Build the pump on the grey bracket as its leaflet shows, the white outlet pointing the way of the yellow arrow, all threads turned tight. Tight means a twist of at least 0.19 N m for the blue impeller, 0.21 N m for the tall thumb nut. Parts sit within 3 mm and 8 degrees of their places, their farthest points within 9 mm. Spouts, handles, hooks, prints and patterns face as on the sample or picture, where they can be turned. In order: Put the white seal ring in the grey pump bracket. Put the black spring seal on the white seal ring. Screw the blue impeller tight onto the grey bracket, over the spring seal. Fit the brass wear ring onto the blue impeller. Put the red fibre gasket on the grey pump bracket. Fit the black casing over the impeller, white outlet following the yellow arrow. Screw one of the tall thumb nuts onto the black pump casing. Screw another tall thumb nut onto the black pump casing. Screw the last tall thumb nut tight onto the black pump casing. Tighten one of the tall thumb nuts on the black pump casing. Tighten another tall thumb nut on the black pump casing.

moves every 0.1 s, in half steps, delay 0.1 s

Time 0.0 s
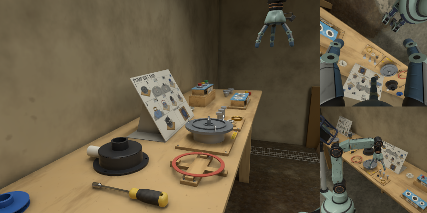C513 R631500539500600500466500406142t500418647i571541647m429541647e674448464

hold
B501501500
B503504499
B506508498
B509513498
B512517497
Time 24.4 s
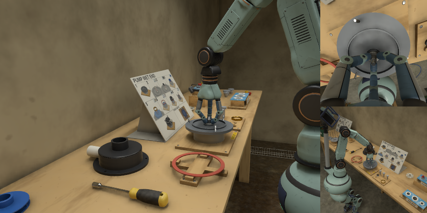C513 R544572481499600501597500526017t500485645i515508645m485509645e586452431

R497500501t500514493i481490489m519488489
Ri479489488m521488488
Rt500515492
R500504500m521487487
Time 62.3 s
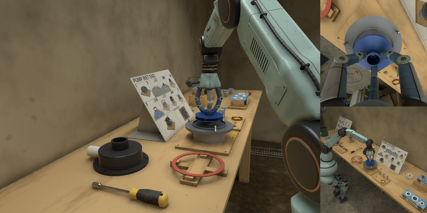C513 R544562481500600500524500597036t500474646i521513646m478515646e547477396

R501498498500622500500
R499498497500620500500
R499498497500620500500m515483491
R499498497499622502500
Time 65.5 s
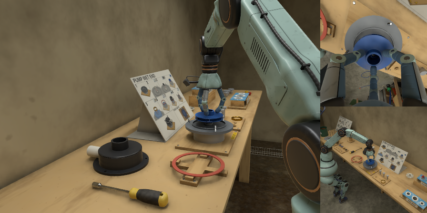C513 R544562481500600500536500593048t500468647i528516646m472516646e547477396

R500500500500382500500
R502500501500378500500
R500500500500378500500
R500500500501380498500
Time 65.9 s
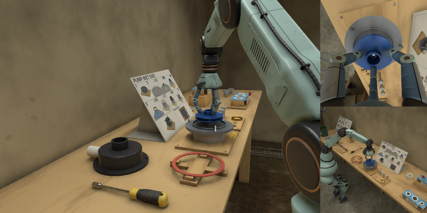C513 R544562481499600500450500586048t500468647i528516646m472516646e547477397

R500500500501380498500
R498500499500378500500
R500502500500380500500
R500500500500382500500
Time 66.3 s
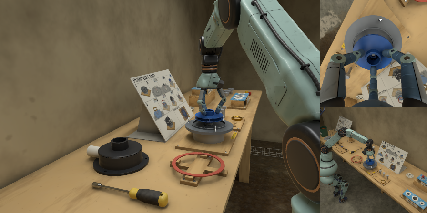C513 R544562481500600500401500514048t500468647i528516646m472516646e547477397

R500500500501380498500
R500500500501380498500
R500500500500380500500
R500500500500378500500
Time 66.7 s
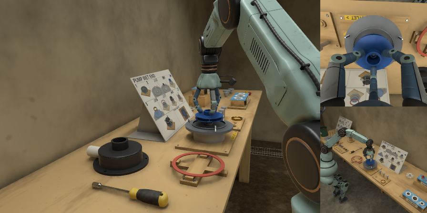C513 R544562481501600500428500431048t500468647i528516646m472516646e546477397

R500500500500390500500
R500500500500430500500
R500500500
R500500500500496500500
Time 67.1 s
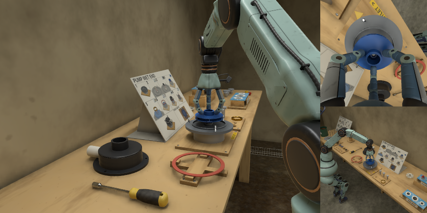C513 R544562481500600500483500401048t500468647i528516646m472516646e546477397

hold
hold
R500500500500504500500t500506500i496498500m504498500
R500500500500506500500
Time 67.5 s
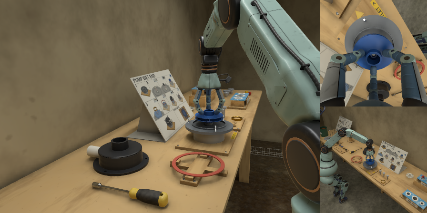C513 R544562481500600500483500401048t500468647i528516646m472516646e546477397

R500500500500506500500t500506500i496498500m504498500
R500500500500516500500i496498500m504498500
R501500498500554500500t500501499i500499500m504498500
R501500498500596500500m501499500
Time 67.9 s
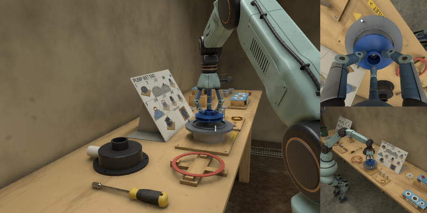C513 R544562481500600500472500404039t500473647i525514647m476514647e546477397

R500500500500616500500t500508497i492497497m506496497
R500500500500620500500t500515495i485492494m513491494
R500500500500620500500t500519493i480489491m518488491
R501500498500620500500
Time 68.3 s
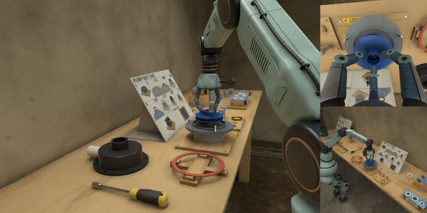C513 R544562481500600500409500459036t500474647i523513646m478513646e546477397

R499500497499618502500t500517493i482488491
R498498499499620502500
R498498499500622500500i483488491
R498498499500622500500
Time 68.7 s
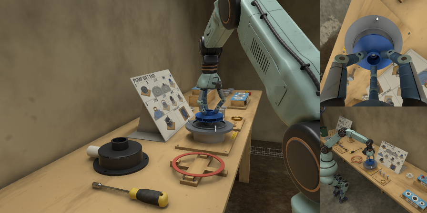C513 R544562481500600500411500545036t500474647i522513646m478513646e547477397

R498498499499620502500
R500498500499620502500
R498498499500622500500
R498498499500620500500
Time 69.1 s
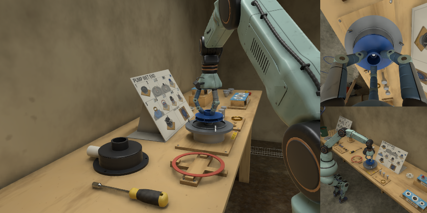C513 R544562481500600500480500598036t500474647i522513646m478513646e547477397

R498498499500620500500
R498498499500622500500i484487492
R498498499502622501500
R500498500502622501500
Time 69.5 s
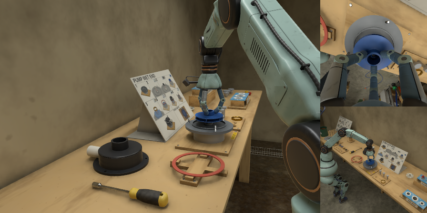C513 R544562481500600500564500577036t500474646i523513646m478513646e546477397

R500498500499618502500
R500498500499622502500
R500498500500622500500i482487491m516487491
R498498499500620500500
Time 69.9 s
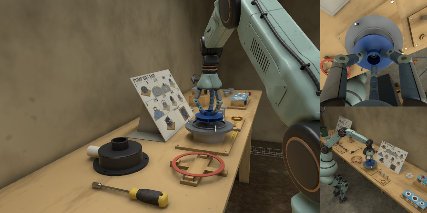C513 R544562481500600500600500498036t500474647i523513646m479514646e547477397

R500498500500622500500
R500498500500620500500
R500498500500620500500
R500498500500612500500
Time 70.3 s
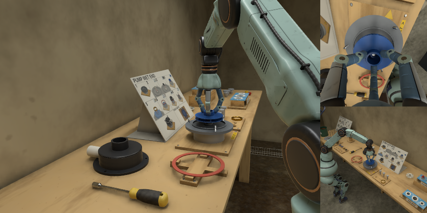C513 R544562481500600500561500421036t500474647i523513646m479513646e546477396

R500498500500570500500
R500498500500526500500
Rt500514495i485488493m513489493
Rt500512496i488490494m510490495
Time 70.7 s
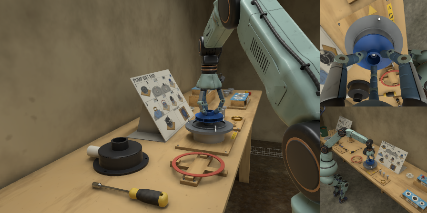C513 R544562481500600500522500403036t500474647i523513646m479513646e546477396

hold
hold
R500496500
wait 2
Rt500510497i491493496m508493496
R500498500500496500500t500503499i497497499m503498499
R500498500500494500500t500499500i501500500m499501500
R500500500500486500500t500497500i503501500m497502500
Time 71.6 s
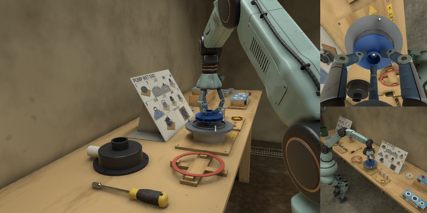C513 R544562481500600500524500403038t500473647i524513647m478513647e546477396

R500500500500450500500t500495500i504502500m496502500
R500500500500414500500t500495500i505503500m495503500
R500500500500396500500t500497499i502502500m497502500
R500500500500394500500m498501500
